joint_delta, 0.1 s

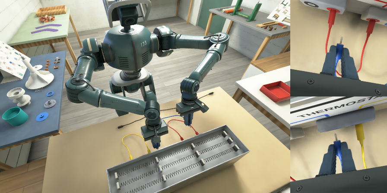R joints 96 15 -106 80 -96 70 -113, 557 -35 63, 26 0 -96, 0 -100 0, 11. L joints 106 37 -112 102 -95 68 -114, 515 155 94, 27 0 -96, 1 -100 0, 11. Torso joints 387. Base. Camera 814 -159 696, -66 20 -73, 33 94 -3

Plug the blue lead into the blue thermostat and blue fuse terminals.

R497493502481503500488489 L500500500500500500500489 B500500500
